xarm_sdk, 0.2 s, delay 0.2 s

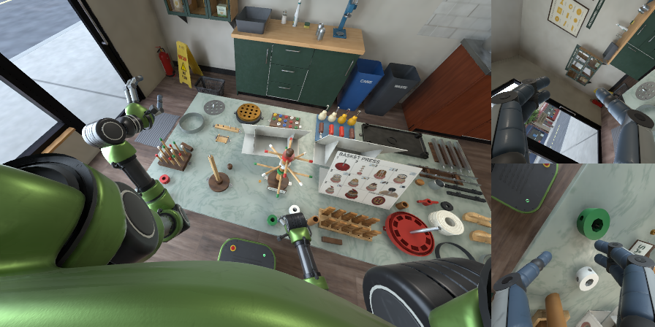R 287 -163 64, 31 19 -93, 70 61 36, 64, tips 0 -41 145, 12 40 146, -12 40 146. L 545 460 630, 98 15 15, 20 -37 -91, 69, tips 0 44 146, 12 -43 147, -12 -43 147. Base. Camera 98 14 1009, 49 10 -86, 20 -98 0
right.set_servo_cartesian([286.7, -163.5, 63.7, 158.6, 3.3, 129.8])
right.set_gripper_position(430)
right.move_thumb(0.0, -41.2, 145.4)
right.move_index(11.5, 39.7, 146.4)
right.move_middle(-11.5, 39.9, 146.2)
left.set_servo_cartesian([544.7, 459.9, 630.3, -80.6, -23.3, -84.7])
left.set_gripper_position(467)
left.move_thumb(0.0, 43.8, 145.6)
left.move_index(11.5, -42.6, 146.8)
left.move_middle(-11.5, -42.6, 146.8)
base.move(0.0, 0.0, 0.0)

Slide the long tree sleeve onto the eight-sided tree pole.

right.set_servo_cartesian([323.7, -282.8, 116.2, 170.8, 35.6, 140.1])
right.set_gripper_position(432)
right.move_thumb(0.0, -41.3, 145.4)
right.move_index(11.5, 39.9, 146.4)
right.move_middle(-11.5, 39.9, 146.1)
left.set_servo_cartesian([544.3, 459.9, 630.5, -80.5, -23.3, -84.7])
left.move_thumb(0.0, 44.4, 145.8)
left.move_index(11.5, -42.1, 146.7)
left.move_middle(-11.5, -42.1, 146.7)
base.move(0.1, 0.0, 0.0)
